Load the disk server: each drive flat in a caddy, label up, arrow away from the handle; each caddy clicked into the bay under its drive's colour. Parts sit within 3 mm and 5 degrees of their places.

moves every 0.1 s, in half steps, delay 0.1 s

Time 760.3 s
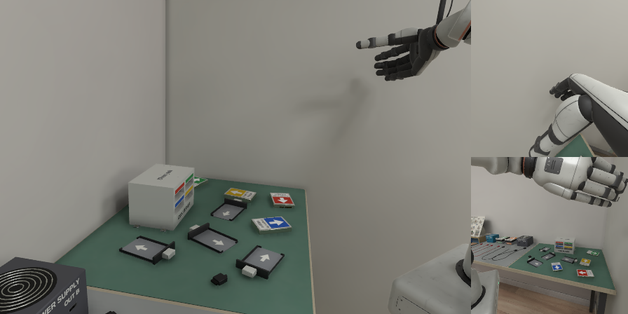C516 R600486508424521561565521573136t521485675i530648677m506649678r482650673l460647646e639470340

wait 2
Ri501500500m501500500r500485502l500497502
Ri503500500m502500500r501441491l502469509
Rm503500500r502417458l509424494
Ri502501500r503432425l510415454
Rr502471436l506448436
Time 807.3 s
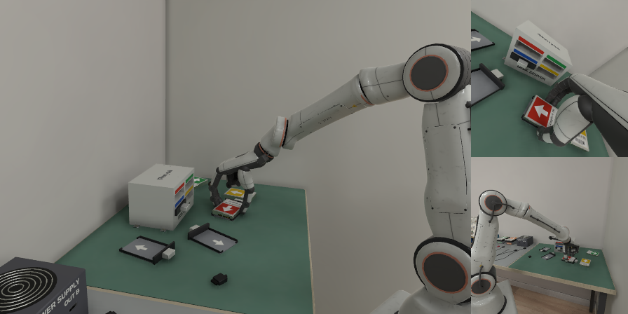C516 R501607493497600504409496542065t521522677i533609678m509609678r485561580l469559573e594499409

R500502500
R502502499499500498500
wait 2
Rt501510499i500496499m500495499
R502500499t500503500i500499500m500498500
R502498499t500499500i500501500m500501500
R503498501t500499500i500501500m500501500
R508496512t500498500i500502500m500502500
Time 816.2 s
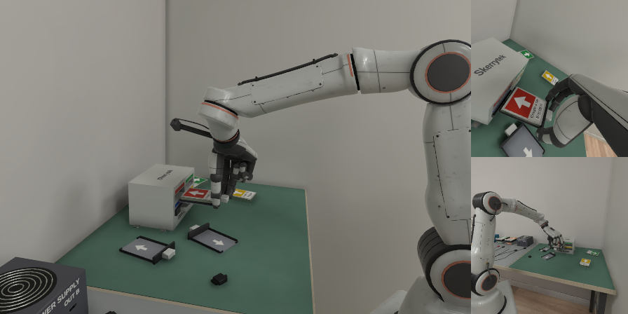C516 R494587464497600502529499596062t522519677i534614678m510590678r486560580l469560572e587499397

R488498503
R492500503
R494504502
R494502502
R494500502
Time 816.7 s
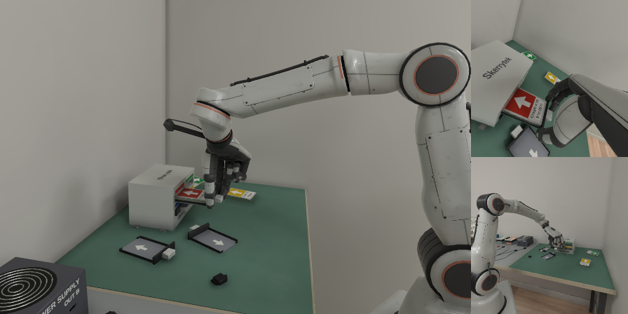C516 R491588464497600502529499596062t522519677i534614678m510590678r486560580l469560572e584500398

R496496501
hold
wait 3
R503498501
R504498502
hold
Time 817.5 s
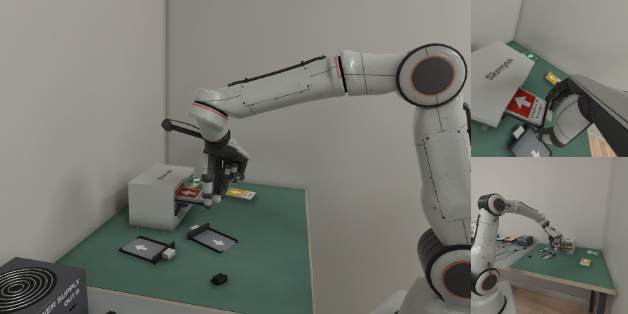C516 R490588464497600502529499596062t522519677i534614678m510590678r486560580l469560572e583500398

hold
hold
R489496502
R472496505
R460498508m498482493
R457498508
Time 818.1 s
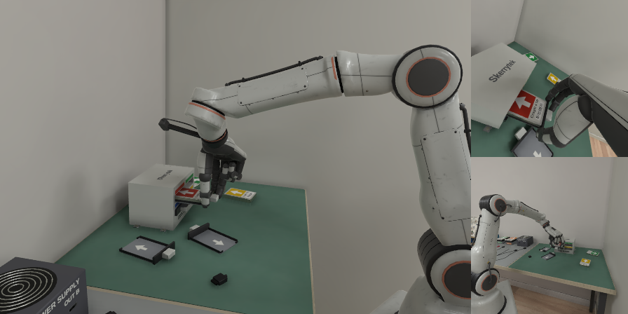C516 R486588465497600502529499596062t521519677i534614678m510590678r486560580l469560572e578502399

R461496507
R468498507t503534494i499483498m499486495
R477498506t501511499i500494500m500495499
R483498504t500499500i500501500m501500500
R488498503t500499500i500501500m500501500
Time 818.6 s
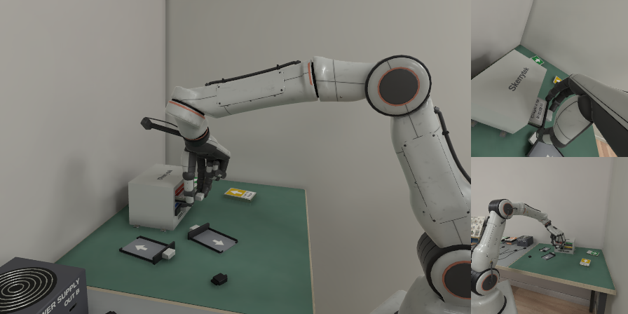C516 R477588467497600502529499596063t521518677i534614678m509591678r486560580l469560572e571506402

R489498502500500500500t500499500i500502500m500502500
R493498500t500499500i500502500m500503500
Rt501497500i500505500m500507500r500499502l500499502
Rt501494500i500510500m500517500r501496505
R501496502t501494500i500512500m500524500r500498508l501497507
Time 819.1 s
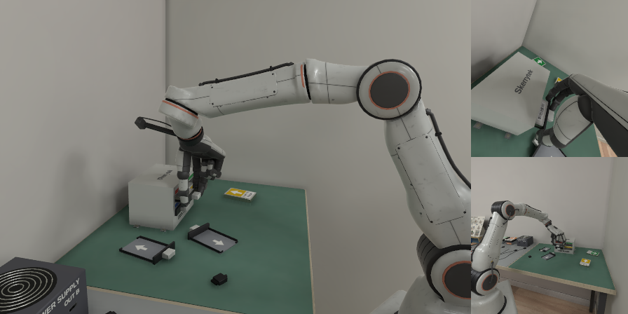C516 R474588467498600502529499596073t521514677i534619678m509597678r486560581l468559573e569507402

Rt500498500i500507500m500520500r500499506l501499504
R503498501501500502500t500501500i500501500m500511499r500500503l501498507
R517500496503500508500t500502500i500497500r500500503l501499506
R530498494503500515500i500496500r500500503
R536498492502500518500i500495500r500500503
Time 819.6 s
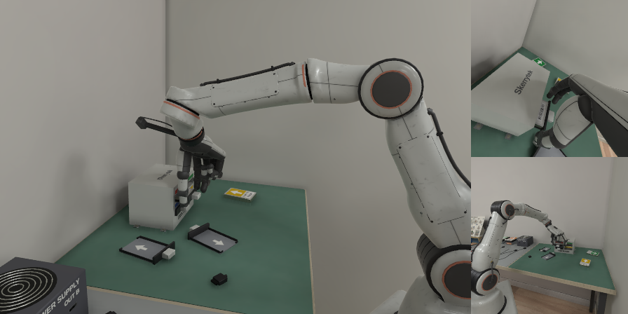C516 R476588467494600503529499596091t521512677i534626678m509621678r486557589l469556583e574504401

R532498493503502519500t500502500i500498500m500497500r500500504l501500502
R521500495503502519500t500508500i500494500m500492500
R512500499501502519500t500511500i500490500m500488500
R509500499500504517500t500511500i500489500m500488500
R509500499500504517500t500510500i500488500m500488500
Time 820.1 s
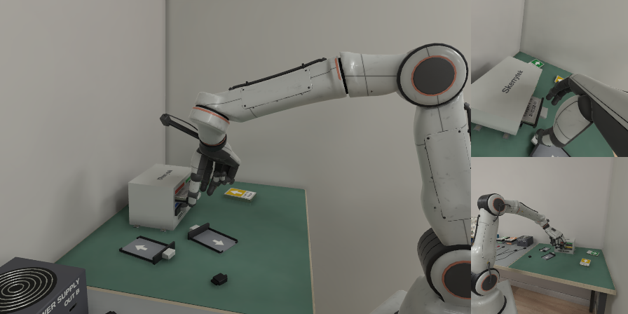C516 R480588466476597505530502595071t521521677i534616678m509611678r486557594l470556585e586499397

R509502499501504519500t500509500i500488500m500488500
R509502499501504519500t500509500i500487500m500495500
R509500499502504518500t500509500i500494500m500495500
R507500500501504516500t500503500i500494500
R506502498501504519500t500499500i500499500m499500500
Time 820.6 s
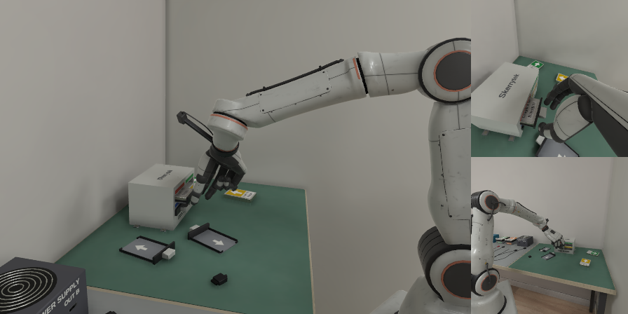C516 R481589466460591507533507594042t521535677i534599678m509598678r486557594l470556585e593497395

R508502497501504519500t500507498i499494499m499496499r500500498l500500498
R509500499502504518500t500503500i500499500m500499500r500499500l500500499
R509502499502504518500t500506499i500496499m500497499r500500499l500500499
R506502498502504518500t500498500i500501500m500501500r500500501l500500501
R506502498502506518500t500498500i500501500
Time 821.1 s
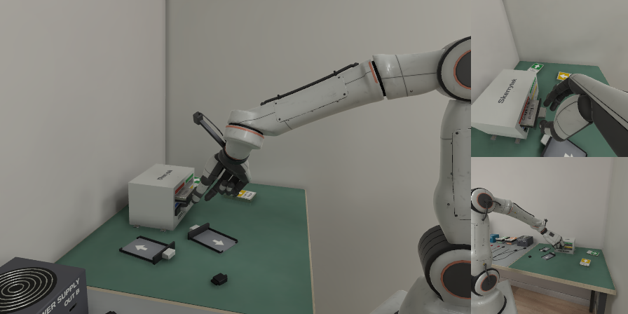C516 R481590466445583510534511593034t521539676i534594678m509595677r486557593l470556584e599496393

R507502500502506518500
R504504499501504516500m500501501
R491502501501504512500
R478498503
R470500506499500503500
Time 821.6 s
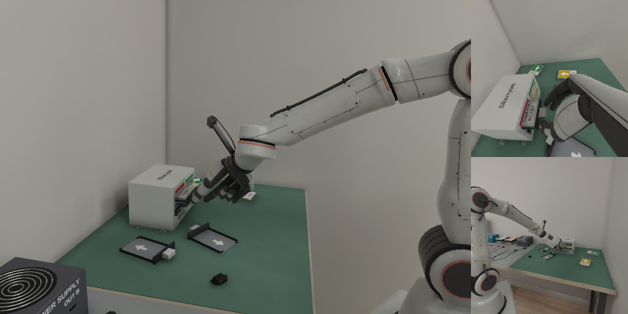C516 R480590466435575514537515592038t521537676i534596678m509596678r486557594l470556585e600496393

R468500507
R473498506500500500500t501500501
R476498504
R481498503
R482498502
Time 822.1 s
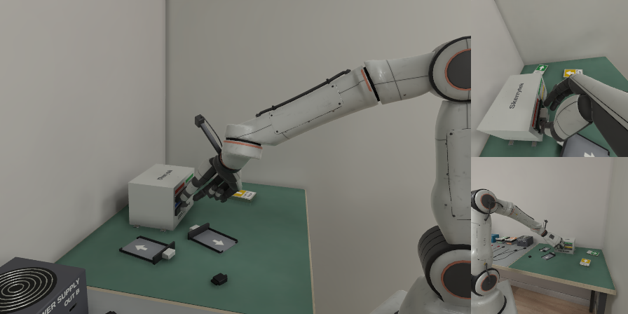C516 R472590467435575514536515592037t519538677i534596678m509596678r486557594l470556585e594497395

R481498503
R475500502t506497501
R475500502t508496501
Rt510495501i502501501
Rt512494501
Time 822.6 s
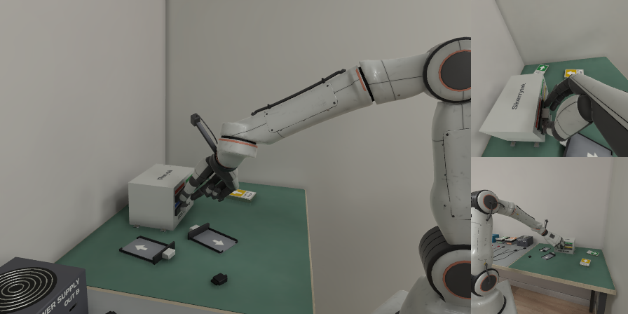C516 R471590468435575514538515591035t515540676i532595677m509596678r486557594l470556585e592497395

Rt513494502i503501501
R481500501t514492502i503504501m500501500
R487500499t515491502i503504501
R494500499t516490502i503504501
R501498497t516490502i503505501
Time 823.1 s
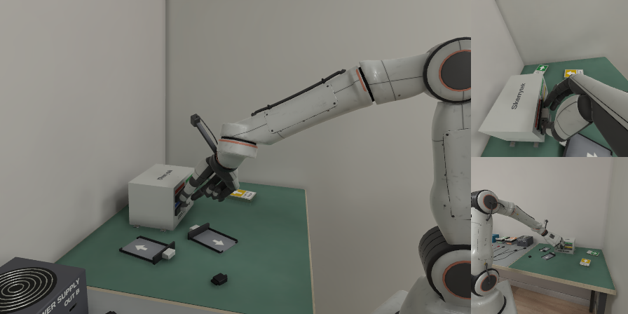C516 R472590468435575514537515592036t517539676i534595678m509597678r486557594l470556585e593497395

R505496497t509497502i500499501m500497500
Rt503505501i498490500m500491500
Rt500503500i498492499m500495499
Rt500506499m500497499r500500499l500500499
R501500502t502510498i499496499m500496499r500500496l501500496
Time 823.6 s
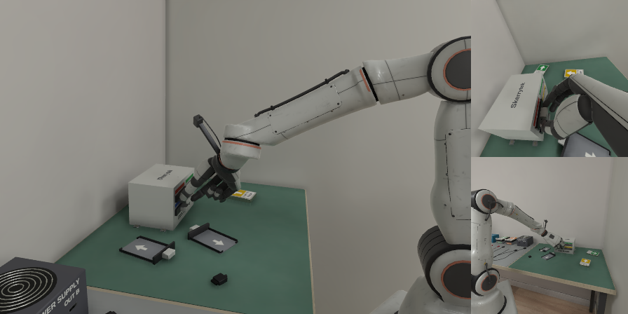C516 R472590467435574514536515592028t520541677i534591678m509591678r486557594l470556585e594497395

Rt502511498i499495499m500495499
Rt501506498m500497499r500500496l501501496
R504498499t501505499r500500496l501501496
R506498501t501506499r500500496
R507498500t501505499r500501496l500501497
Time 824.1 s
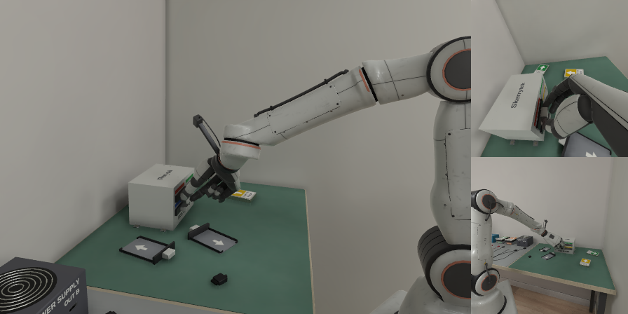C516 R472590467435574514536515592021t521545676i533589678m509587676r486557587l470557579e594497395

R510498500t501506498r500501496l500501497
R512498499t501508498m500499500r499501496l500501497
R513498498t500508498i500496499r499501496l500501497
R512498499t499509498i500495499m500498500l500501497
Rr500502498l500501498
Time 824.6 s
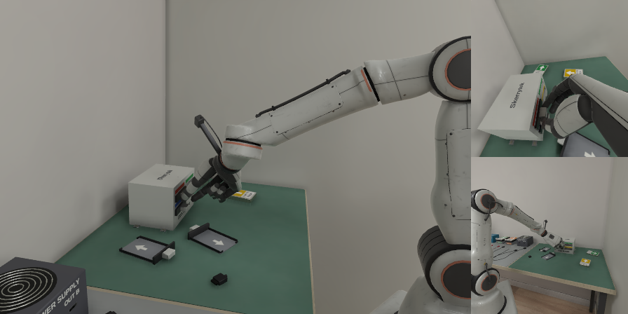C516 R473590467434574514536515592021t522546676i534589678m509586676r486558581l469559574e595497394

Ri499494499
Rt499510498m500499500r500502499
Rt499507498i499496499
R506498501t500502499i500499499r499500500
R504498502t500499500i500501500m500501500r500499500
R503498501t500499500i500502500m500502500
Rt500499500i500503500m500503500
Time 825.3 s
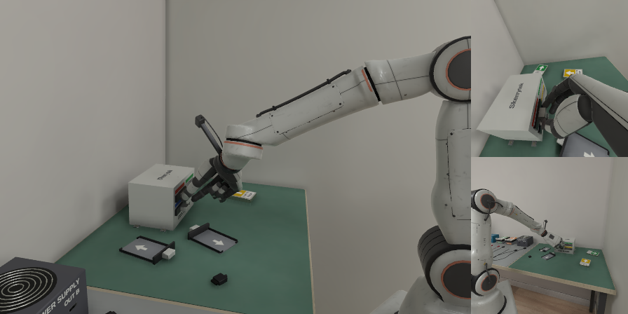C516 R473590467435574514537515592023t522543677i534590678m509585676r486559580l469559572e595497394

R513496498t500498500i500503500m500504500
R529492497t500495500i500505500m500507501r500499502l500499502
R556486493t500490500i500509500m500512501
R577484496501500497500t499485500i499514500m500516501r500498508l501497507
R571492527498498487500t499483500i499516500m500518501r500499506l501498505
R550504560495496475500t500483500i500516500m500518501l501497505
